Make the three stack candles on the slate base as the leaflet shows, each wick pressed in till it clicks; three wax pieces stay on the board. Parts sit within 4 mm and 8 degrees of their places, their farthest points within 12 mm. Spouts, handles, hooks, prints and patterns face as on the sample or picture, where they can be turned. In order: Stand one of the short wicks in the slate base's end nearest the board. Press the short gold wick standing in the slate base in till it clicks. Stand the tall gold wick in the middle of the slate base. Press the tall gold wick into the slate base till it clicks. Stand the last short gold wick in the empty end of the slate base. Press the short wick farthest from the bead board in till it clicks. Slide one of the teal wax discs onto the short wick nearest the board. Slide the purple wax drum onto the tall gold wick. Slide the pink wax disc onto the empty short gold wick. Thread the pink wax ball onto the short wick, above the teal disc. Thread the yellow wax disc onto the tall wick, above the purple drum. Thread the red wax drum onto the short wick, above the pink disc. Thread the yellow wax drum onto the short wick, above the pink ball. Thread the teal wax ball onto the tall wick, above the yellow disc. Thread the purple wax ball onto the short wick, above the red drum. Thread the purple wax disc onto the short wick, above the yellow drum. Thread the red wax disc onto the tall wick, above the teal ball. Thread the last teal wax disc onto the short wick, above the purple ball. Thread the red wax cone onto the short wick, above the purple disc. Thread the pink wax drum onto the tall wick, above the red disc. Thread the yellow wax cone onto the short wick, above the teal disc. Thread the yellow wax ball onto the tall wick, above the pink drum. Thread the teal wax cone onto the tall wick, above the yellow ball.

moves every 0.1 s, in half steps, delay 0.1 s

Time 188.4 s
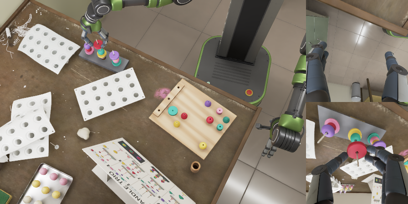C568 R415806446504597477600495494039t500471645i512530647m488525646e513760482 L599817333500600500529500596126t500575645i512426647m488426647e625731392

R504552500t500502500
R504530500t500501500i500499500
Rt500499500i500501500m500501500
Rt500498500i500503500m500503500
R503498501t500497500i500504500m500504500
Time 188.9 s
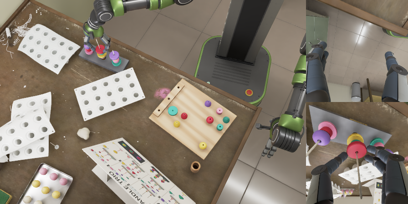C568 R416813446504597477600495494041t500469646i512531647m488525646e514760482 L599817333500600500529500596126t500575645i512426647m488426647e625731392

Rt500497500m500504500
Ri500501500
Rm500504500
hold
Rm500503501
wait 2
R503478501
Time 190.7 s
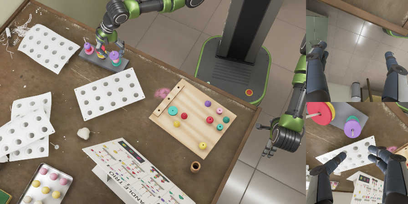C568 R439800426507597478599495511049t500467645i512533647m488533647e526764481 L599817333500600500529500596126t500575645i512426647m488426647e625731392

R610540409500480500500
R611540406498480501500
R611540406497482499500t500499500m500501500
R612540408497482499500
R610540409499482498500
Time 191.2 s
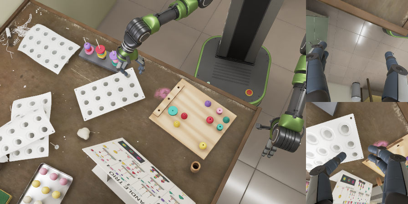C568 R461809407510597479597495523050t500466645i512533647m488533647e535765481 L599817333500600500529500596126t500575645i512426647m488426647e625731392

R610540409500482500500
R610542409500482500500
R609540407498480501500
R610540409499480498500
R608538409499482498500
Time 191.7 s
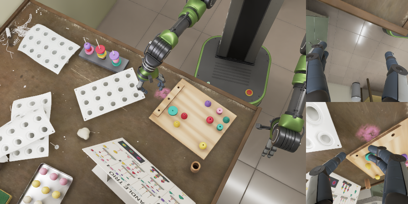C568 R482817389512597481593495536050t500466645i512533647m488533647e538765479 L599817333500600500529500596126t500575645i512426647m488426647e625731392

R603538413499482498500
R587532426498486501500
R569524442498488501500
R544514465
hold
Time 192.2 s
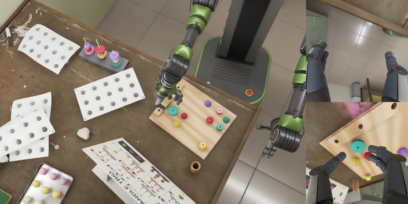C568 R499823375514597482589495544050t500466645i512533647m488533647e539764473 L599817333500600500529500596126t500575645i512426647m488426647e625731392

hold
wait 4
R499498503
hold
hold
hold
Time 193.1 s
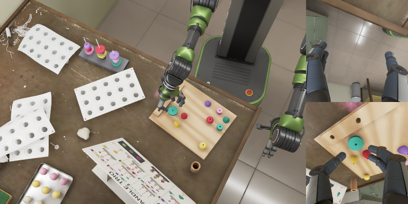C568 R500824374514597482589495545050t500466645i512533647m488533647e539764473 L599817333500600500529500596126t500575645i512426647m488426647e625731392

R502512499
R503526497
R504540494499500498500
R504544494
R503544497
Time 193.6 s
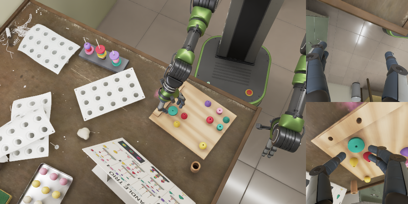C568 R500829373515597482589494545050t500466645i512533647m488533647e539764472 L599817333500600500529500596126t500575645i512426647m488426647e625731392

R502538499
R503526501
hold
hold
Rt500504500i500496500m500495500
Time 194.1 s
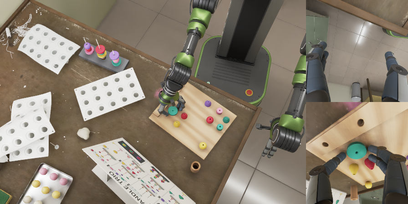C568 R500834373515597482589495545050t500466645i512533647m488533647e539764471 L599817333500600500529500596126t500575645i512426647m488426647e625731392

Rt500505500i500495500
Ri500495500m500495500
R501500502t500505500i500495500m500494500
Rt500501500i500499500m500498500
Rt500503499i500498499m500498499
R501498502
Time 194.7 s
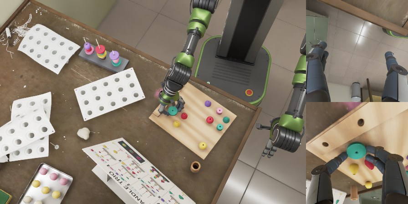C568 R500834373515597482589495545040t500470646i512528647m488526647e539764471 L599817333500600500529500596126t500575645i512426647m488426647e625731392

R501480502t500504499i500496499m500498499
R501458502
R497424508500502500500t500503500
R494396517500504500500
R491374525500506500500
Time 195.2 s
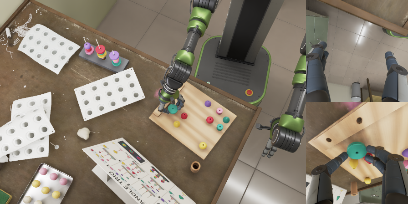C568 R500825374515597482590495544038t500471645i512528646m488525646e539764472 L599817333500600500529500596126t500575645i512426647m488426647e625731392

R489364530500506500500
R489358530500506500500
R487356531502506499500
R480358536502508499500
R470366544502510499500
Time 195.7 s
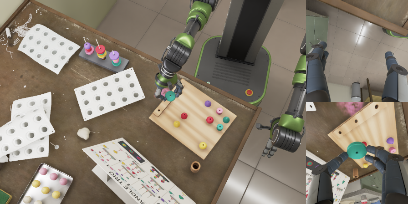C568 R497798380514597481592495540038t500472645i512528646m488525646e539764474 L599817333500600500529500596126t500575645i512426647m488426647e625731392

R450384557500512500500
R429406570500514500500
R410436581500516500500
R395462587502518499500
R389482590502518499500
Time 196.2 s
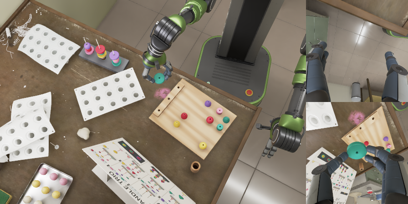C568 R483780392512597480595494531038t500472645i512528646m488525646e535764474 L599817333500600500529500596126t500575645i512426647m488426647e625731392

R385492589500518500500
R386498591501518502500
R384498592501518502500
R386498591501518502500
R386498591501518502500
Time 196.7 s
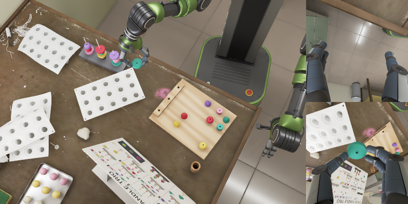C568 R459779410510597478598494519038t500472645i512528646m488525646e529763476 L599817333500600500529500596126t500575645i512426647m488426647e625731392

R386500591501518502500
R384498592501518502500
R384498592500518500500
R386496591500518500500
R386498591501518502500
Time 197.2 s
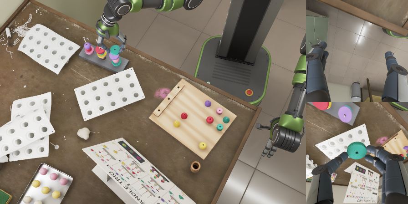C568 R435780427508597477600494507038t500472645i512528646m488525646e518761477 L599817333500600500529500596126t500575645i512426647m488426647e625731392

R386498591501518502500
R385498589501518502500
R388500590501520502500
R389510590501520502500
R394526586501518502500
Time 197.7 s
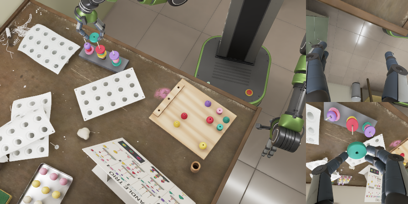C568 R412780444504597477600494494038t500472645i512528646m488525646e505756480 L599817333500600500529500596126t500575645i512426647m488426647e625731392

R411556572501518502500
R432582555501516502500
R460588535
R480576519501508502500
R494550507
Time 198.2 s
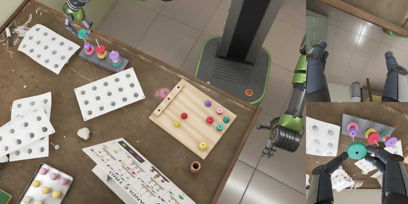C568 R398794455502597477599494485038t500472645i512528646m488525646e498752482 L599817333500600500529500596126t500575645i512426647m488426647e625731392

hold
hold
hold
R503498501
hold
hold
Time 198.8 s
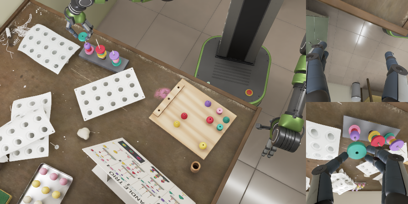C568 R398798455501597477599495484038t500472645i512528646m488525646e499753482 L599817333500600500529500596126t500575645i512426647m488426647e625731392

hold
hold
R504496500
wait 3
R501504504
R501512504
R500520506
R501524504
R501528504
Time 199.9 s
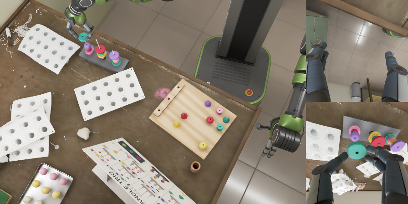C568 R398800455501597477599495484038t500472645i512528646m488525646e499753482 L599817333500600500529500596126t500575645i512426647m488426647e625731392

R503532501
R503544501
R503554501
R503552501
R503542501t500502500i500497500
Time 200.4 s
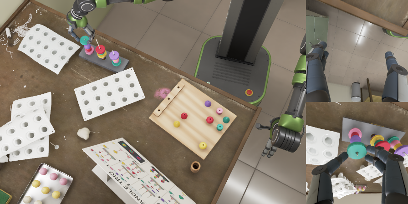C568 R398808455502597477598494484038t500472645i512528646m488525646e499753483 L599817333500600500529500596126t500575645i512426647m488426647e625731392

R503526503t500501500i500499500
Rt500499500i500501500m500501500
Rt500498500i500502500m500503500
Rt500496500i500503500m500504500
Rt500496500i500504500m500504500
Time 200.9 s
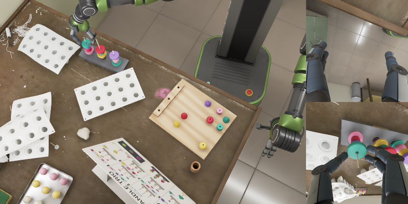C568 R398813455501597477599495484041t500470646i512530647m488526646e499753483 L599817333500600500529500596126t500575645i512426647m488426647e625731392

Ri500502500m500505500
hold
Rt500499500m500503501
hold
hold
R503476501m500501500
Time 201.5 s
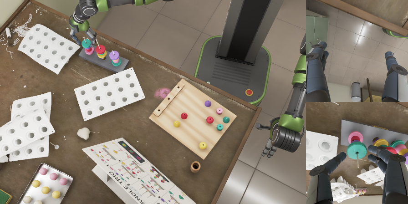C568 R398813455501597477599495484049t500466645i512533647m488532647e499753483 L599817333500600500529500596126t500575645i512426647m488426647e625731392

R502454499
R504418499
R509392496
R526378483502500499500
R547384466504500500500t500501500i500499500m500499500
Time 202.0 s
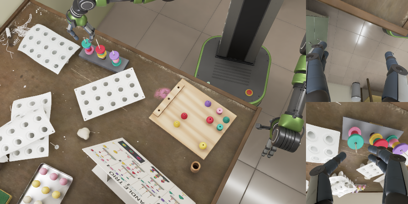C568 R399798454501597477599495483049t500466645i512533647m488533647e500753482 L599817333500600500529500596126t500575645i512426647m488426647e625731392

R575416444506500500500
R595456430506500500500
R609490417506500500500m500499500
R615512415506498498500i500499500
R617524414506498498500t500504499i500497499m500497499
